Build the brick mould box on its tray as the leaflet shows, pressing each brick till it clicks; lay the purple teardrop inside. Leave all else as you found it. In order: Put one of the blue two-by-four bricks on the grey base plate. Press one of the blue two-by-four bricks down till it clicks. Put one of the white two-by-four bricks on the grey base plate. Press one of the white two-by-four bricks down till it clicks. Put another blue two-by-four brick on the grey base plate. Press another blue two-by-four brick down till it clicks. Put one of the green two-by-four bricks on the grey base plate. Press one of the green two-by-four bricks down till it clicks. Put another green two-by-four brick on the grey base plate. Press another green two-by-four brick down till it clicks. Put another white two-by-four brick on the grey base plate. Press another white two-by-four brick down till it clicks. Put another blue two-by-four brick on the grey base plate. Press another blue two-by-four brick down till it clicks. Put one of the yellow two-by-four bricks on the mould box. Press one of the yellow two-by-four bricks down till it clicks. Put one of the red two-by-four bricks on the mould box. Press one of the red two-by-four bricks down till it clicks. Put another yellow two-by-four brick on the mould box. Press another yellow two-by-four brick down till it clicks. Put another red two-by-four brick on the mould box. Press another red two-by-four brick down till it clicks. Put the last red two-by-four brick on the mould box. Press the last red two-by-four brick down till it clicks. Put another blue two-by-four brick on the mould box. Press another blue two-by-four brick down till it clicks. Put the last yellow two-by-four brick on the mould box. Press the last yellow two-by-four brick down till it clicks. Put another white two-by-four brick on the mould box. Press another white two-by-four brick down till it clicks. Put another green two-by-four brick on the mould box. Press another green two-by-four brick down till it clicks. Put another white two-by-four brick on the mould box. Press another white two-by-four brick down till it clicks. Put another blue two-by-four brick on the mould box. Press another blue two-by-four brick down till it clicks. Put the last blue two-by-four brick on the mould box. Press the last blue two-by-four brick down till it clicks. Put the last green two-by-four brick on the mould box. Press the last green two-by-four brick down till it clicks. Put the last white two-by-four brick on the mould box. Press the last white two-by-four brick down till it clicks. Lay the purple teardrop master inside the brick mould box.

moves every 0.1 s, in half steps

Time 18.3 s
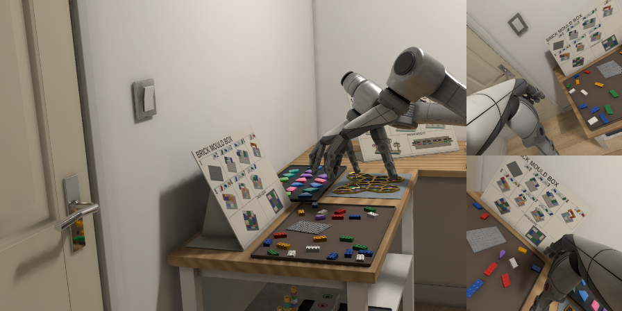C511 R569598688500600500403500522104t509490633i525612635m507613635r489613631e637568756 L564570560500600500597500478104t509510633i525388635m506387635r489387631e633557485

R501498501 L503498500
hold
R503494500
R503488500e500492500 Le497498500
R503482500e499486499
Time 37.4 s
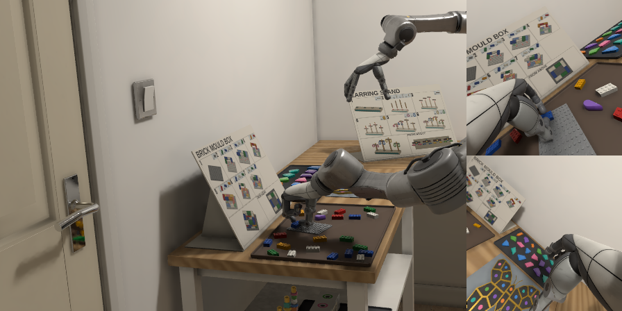C511 R607554755500600500403500522104t509490633i525612635m507613635r489613631e714501778 L536623647487597522582523448001t518462622i519436623m507453572r489455564e599573542

L494502497
L494500494497498497500
L496498496494500494500
L497498500492500488500
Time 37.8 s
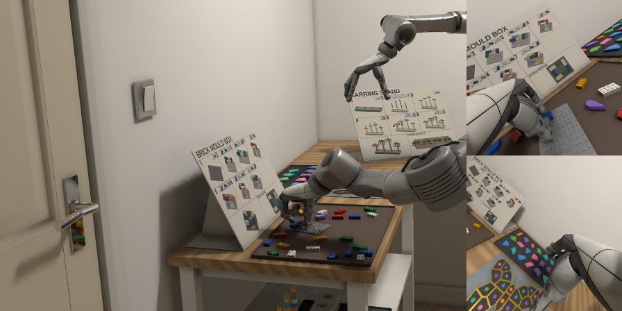C511 R607554755500600500403500522104t509490633i525612635m507613635r489613631e714501778 L535624647489597520583520448002t518462622i519436624m507453572r489455564e598571543

L497498503490500484500
L500498503492500488500
L501498501t501495498i500503500
L503498500499500499500
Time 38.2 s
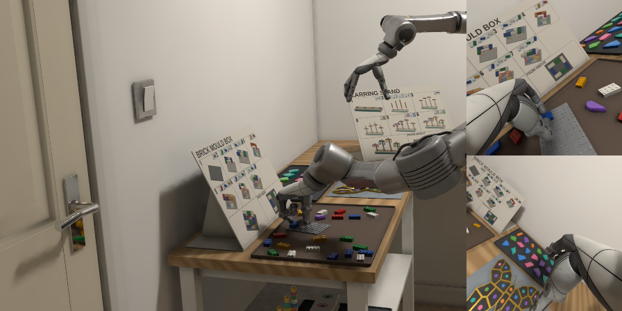C511 R607554755500600500403500522104t509490633i525612635m507613635r489613631e714501778 L534624648496599515584511447002t518462623i519436623m507453572r489455564e594566546

hold
L501500499
hold
hold
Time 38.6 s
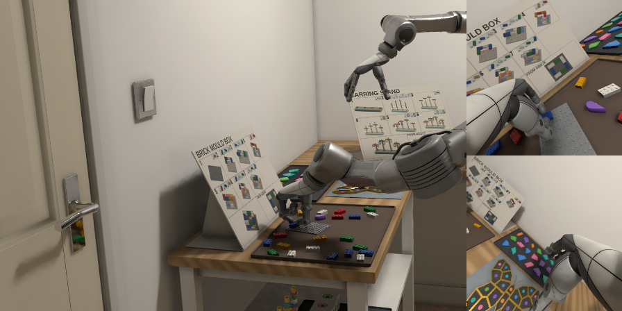C511 R607554755500600500403500522104t509490633i525612635m507613635r489613631e714501778 L534623648497599515584510447001t518462622i518436624m507453572r489455564e594566546

Lt500498499i500502499
L501498499t500500501i500501500
Lt500501500i500499500
L501496499t500501500
L499492499493504498500t500502500i500498500
L497490497484506498500i500498500
L494488497480508497500t500503500i500497500m500500503r500501503e471454525
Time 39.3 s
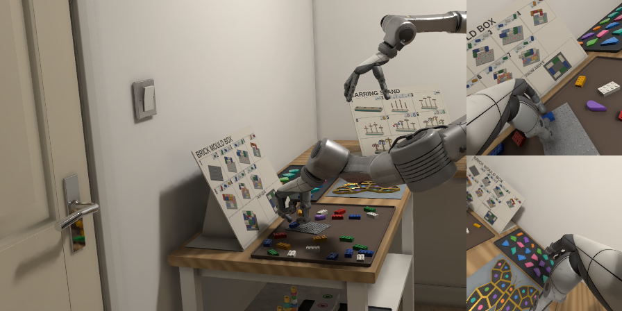C511 R607554755500600500403500522104t509490633i525612635m507613635r489613631e714501778 L534623647498600508583506444004t517463622i518433624m507453572r489455564e592563547

L494490497480508497500m500500505r500501505
L497492497486506497500i500499499m499500506r500501505
Lt500501500m499500505r500500504
hold
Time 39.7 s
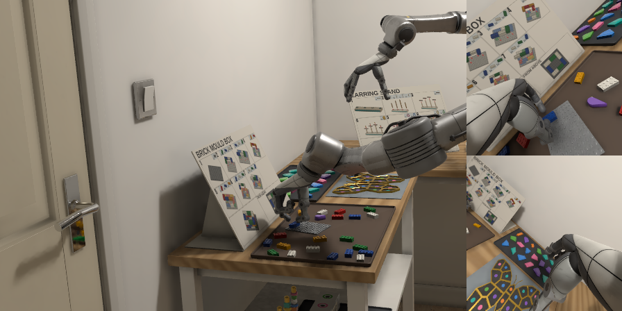C511 R607554755500600500403500522104t509490633i525612635m507613635r489613631e714501778 L533622647500600500581500441007t517466622i518432624m506453579r489456570e589557551

Lm500500502r500500502
Lt500499500i500502500
Lt501495500i500505500
hold
Lt501495500i501505500
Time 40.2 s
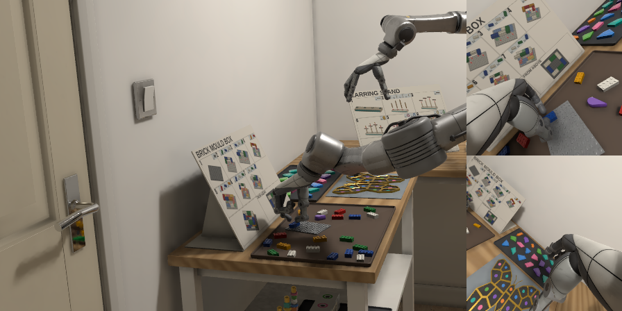C511 R607554755500600500403500522104t509490633i525612635m507613635r489613631e714501778 L533622647500600500581500441001t518461622i519436624m507453580r489457571e589557551

Lt501495500i501505500
Lt501495500i501505500
Lt501495500i500505500
Lt501496500i500505500
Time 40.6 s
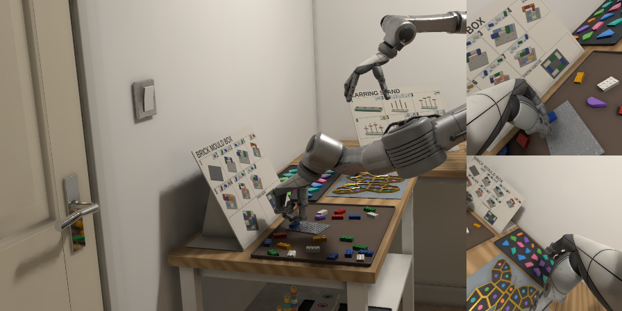C511 R607554755500600500403500522104t509490633i525612635m507613635r489613631e714501778 L533622647500600500581500441000t519456622i519441624m507453580r489457571e589557551

L500500497t500498499i500503498
L500508497t501490496i502510494m500500498r500500498
L501518499t501494498i501506497m500500496r500500497
L504522499t500497499i500503499r500500497
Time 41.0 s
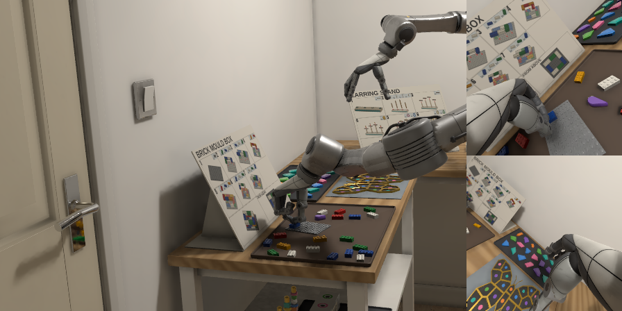C511 R607554755500600500403500522104t509490633i525612635m507613635r489613631e714501778 L533623647500600500581500441000t519455622i520444622m507453577r489457569e589558551

L503530497t501489496i502510496m500500497r500500497
L503536497t502481491i503517490m500500497r500500497
L504538496t503476489i504521488m500500497r500500497
L504538496t502478491i502519489m500500497r500500497
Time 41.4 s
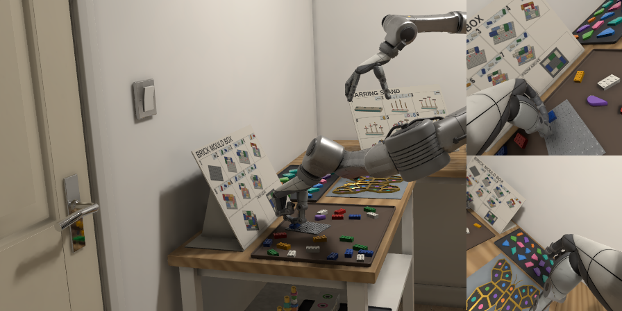C511 R608554755500600500403500522104t509490633i525612635m507613635r489613631e714501778 L533624647499600501581501441000t519455620i521445620m507453573r489456565e589559551

Lt502481493i502516492m500500497r500499497
Lt502480493m500500497
Lt500503503i499498504m500500508r500500508
L504532496t499506503i498492504m500500506r500501506
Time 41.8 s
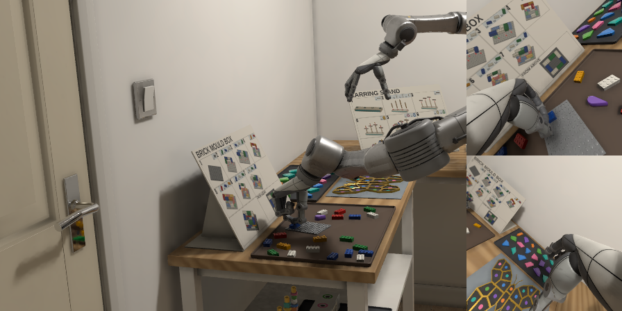C511 R607554755500600500403500522104t509490633i525612635m507613635r489613631e713502778 L533624647500600501581501441000t519456620i521446620m507454575r489456567e589559552

L504514496t498509503i498488504m500500505r500501506
L506494494t497513503i497485504m500500502r500500502
L506480494t497515503i497483504m500500502
L504470493501502501500t497514502i498491501m500500502
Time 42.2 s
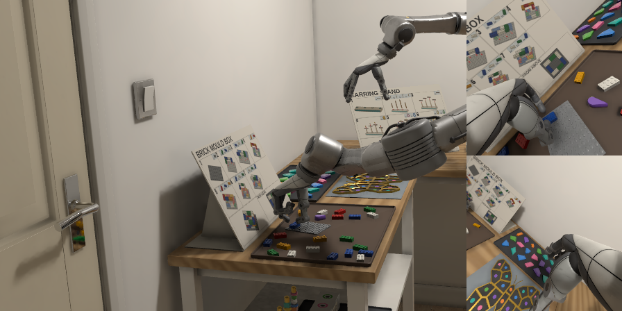C511 R606554755500600500403500522104t509490633i525612635m507613635r489613631e714501778 L533622647500600500581500441012t516469622i518429624m507453579r489457571e589558551

L506458480501516501500t500504501i500498500m500500502
L507454461500534500500t500498500i500502500e493440455
L509458437500548500500e494424439
L510466418500556500500
